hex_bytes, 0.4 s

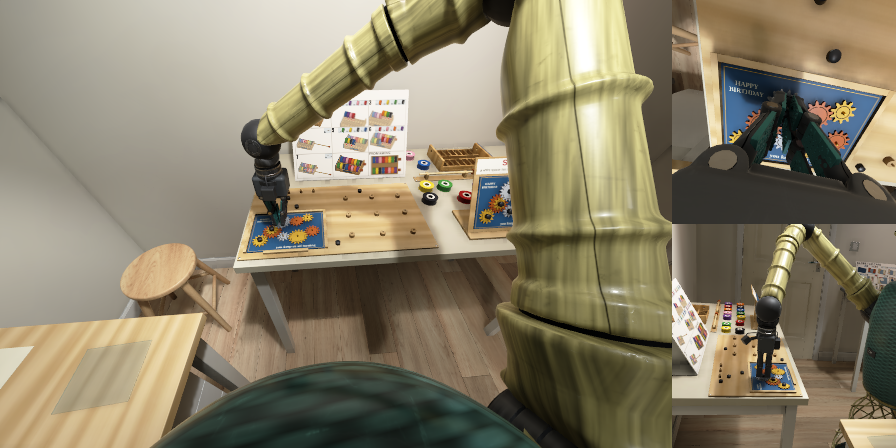R -165 461 502, 0 100 0, 100 0 -2, 8. Camera 1300, 0 70 71, 100 0 0

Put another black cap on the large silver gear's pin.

7F5801806800800800CB9
